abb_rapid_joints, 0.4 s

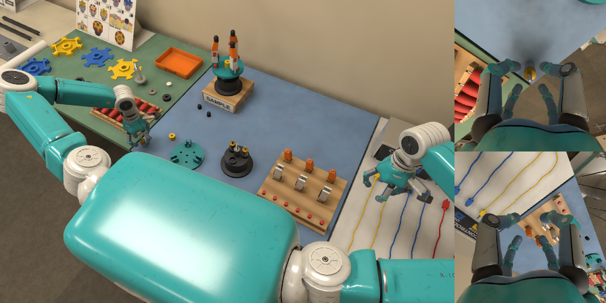R joints 79 95 -68 120 105 -88 -46, 370 -385 225, 0 1 -100, 0 100 1, 46, tips 0 -30 123, 29 0 123, 0 29 123, -29 0 123. L joints 74 94 -99 120 -93 58 -57, 344 432 46, -1 -1 -100, -14 -99 1, 44, tips 0 29 123, 29 0 123, 0 -29 123, -29 0 123. Torso joints 435. Base. Camera -127 -173 932, 51 25 -82, 42 -91 -2
T_ROB_R: MoveAbsJ [79.0,94.8,-68.0,120.3,105.4,-87.7,-46.2], vmax, fine, tool0;
T_ROB_R: g_MoveTo 46.0;
T_ROB_R: Set_thumb [0.0,-30.0,122.8];
T_ROB_R: Set_index [29.4,0.0,123.2];
T_ROB_R: Set_middle [0.0,29.4,123.2];
T_ROB_R: Set_ring [-29.4,0.0,123.2];
T_ROB_L: MoveAbsJ [73.8,93.6,-98.7,119.7,-92.7,57.8,-57.1], vmax, fine, tool0;
T_ROB_L: g_MoveTo 44.3;
T_ROB_L: Set_thumb [0.0,29.0,123.1];
T_ROB_L: Set_index [28.9,0.0,123.2];
T_ROB_L: Set_middle [0.0,-28.7,122.9];
T_ROB_L: Set_ring [-29.2,0.0,123.0];
Set_torso [435.4];
Set_base [0.0,0.0,0.0];

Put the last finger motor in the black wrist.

T_ROB_R: g_MoveTo 46.4;
T_ROB_R: Set_thumb [0.0,-30.1,122.7];
T_ROB_R: Set_index [29.7,0.0,123.3];
T_ROB_R: Set_middle [0.0,29.8,123.3];
T_ROB_R: Set_ring [-29.7,0.0,123.3];
T_ROB_L: MoveAbsJ [71.9,92.0,-99.3,118.5,-94.5,55.9,-56.4], vmax, fine, tool0;
T_ROB_L: g_MoveTo 14.3;
T_ROB_L: Set_thumb [0.0,10.4,119.3];
T_ROB_L: Set_index [6.5,0.0,117.6];
T_ROB_L: Set_middle [0.0,-6.9,117.2];
T_ROB_L: Set_ring [-6.8,0.0,117.4];
